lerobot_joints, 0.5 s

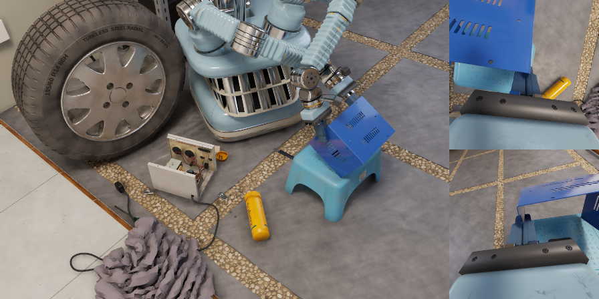R joints -12 84 36 97 24 -62 116, 556 238 315, 78 40 -47, 46 -89 0, 6. L joints -1 63 27 88 -89 57 -75, 635 53 312, 39 20 -90, 46 -89 0, 6. Torso joints 116. Camera 1573 -551 1356, -68 19 -71, 32 95 -6
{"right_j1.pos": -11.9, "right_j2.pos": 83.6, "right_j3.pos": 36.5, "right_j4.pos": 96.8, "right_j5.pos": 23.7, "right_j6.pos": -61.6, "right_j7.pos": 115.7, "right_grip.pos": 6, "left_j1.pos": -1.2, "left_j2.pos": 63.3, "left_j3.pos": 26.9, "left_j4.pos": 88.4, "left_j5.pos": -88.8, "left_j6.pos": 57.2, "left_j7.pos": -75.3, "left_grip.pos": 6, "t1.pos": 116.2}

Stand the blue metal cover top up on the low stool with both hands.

{"right_j1.pos": -11.9, "right_j2.pos": 83.6, "right_j3.pos": 36.5, "right_j4.pos": 96.9, "right_j5.pos": 23.7, "right_j6.pos": -62.0, "right_j7.pos": 115.7, "right_grip.pos": 0, "left_j1.pos": -1.1, "left_j2.pos": 63.3, "left_j3.pos": 26.9, "left_j4.pos": 88.5, "left_j5.pos": -88.8, "left_j6.pos": 57.1, "left_j7.pos": -75.2, "left_grip.pos": 42, "t1.pos": 116.4}
